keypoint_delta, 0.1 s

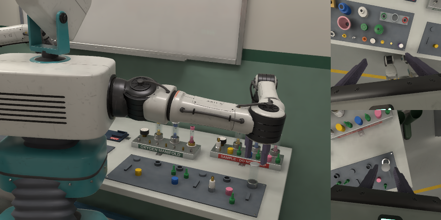R 322 556 1093, 0 100 0, 66 0 -75, 52. L -405 428 1228, 0 100 0, 100 0 -9, 128. Base. Camera 1435, 1 34 94, 100 -3 0

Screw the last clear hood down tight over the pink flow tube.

R500518500500500500500500500 L500500500 B500500500
